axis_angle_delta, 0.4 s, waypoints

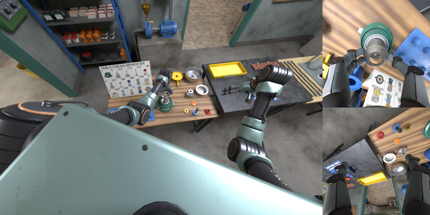R 608 -262 366, 27 3 -96, -9 100 0, 126, tips 0 -75 146, 12 74 147, -12 74 147. L 575 172 164, 1 -1 -100, -86 50 -2, 53, tips 0 35 146, 12 -34 147, -12 -35 147. Base. Camera 114 23 903, 42 17 -89, 37 -93 0

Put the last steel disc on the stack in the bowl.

right position: 0.0 0.0 0.0; middle: 0.0 0.0 0.0
left position: -0.1 0.0 -1.2; rotation: -0.99 -0.09 -0.11 0.1; gripper: 3.8; thumb: 0.0 -1.0 -0.2; index: 0.0 0.8 -0.1; middle: 0.0 0.9 -0.1
base: 0.0 0.0 0.0
